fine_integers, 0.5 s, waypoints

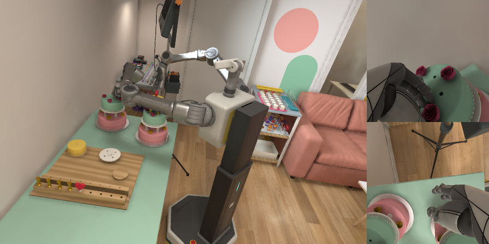R 734 24 342, 8 91 -41, -4 -41 -91, 45, tips 26 88 116, 35 145 115, 6 155 121, -23 146 116. L 784 237 233, 3 3 -100, -70 -71 -4, 36, tips 14 -24 134, 26 -76 135, 7 -77 135, -11 -43 67. Base. Camera -584 1141 1027, 55 -67 -50, -71 -69 15
73378,2433,34167,-19919,876,-566,4523,2632,8815,11636,3508,14451,11497,564,15464,12113,-2306,14596,11599,78412,23709,23252,-28681,11798,-277,3631,1418,-2387,13415,2590,-7593,13530,651,-7684,13532,-1066,-4328,6659,0,0,0

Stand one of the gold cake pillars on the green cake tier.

73390,2384,34160,-19927,878,-565,4502,2630,8895,11620,3504,14448,11501,564,15475,12104,-2305,14587,11607,74723,28469,27105,-29061,10794,-255,3070,1443,-2642,13417,2591,-7513,13531,650,-7578,13511,-1067,-4335,7149,1,-1,-4
